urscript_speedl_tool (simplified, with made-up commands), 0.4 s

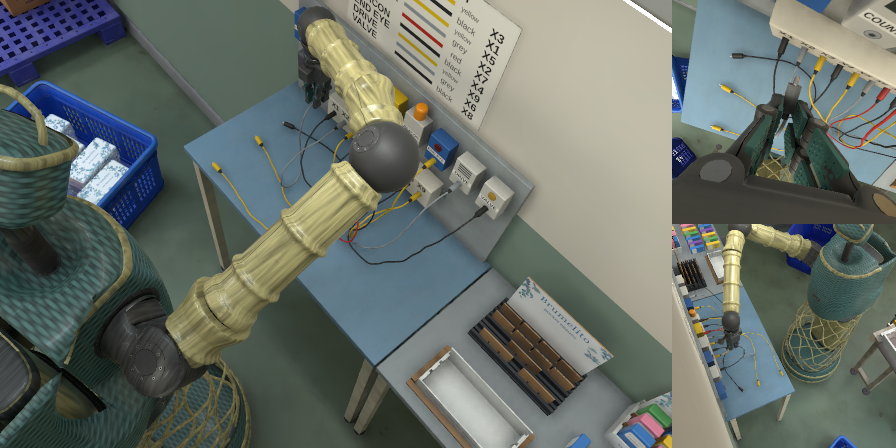R 20 1127 1009, 3 100 3, 73 0 -69, 13. Base. Camera 2272, 5 87 49, 100 -6 0

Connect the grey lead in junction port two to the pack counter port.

speedl(in_tool([0.076, 0.126, 0.054, 0.01, 0.00, 0.23]), a=5)
rq_move(255)
set_base([0.000, 0.000, 0.000])
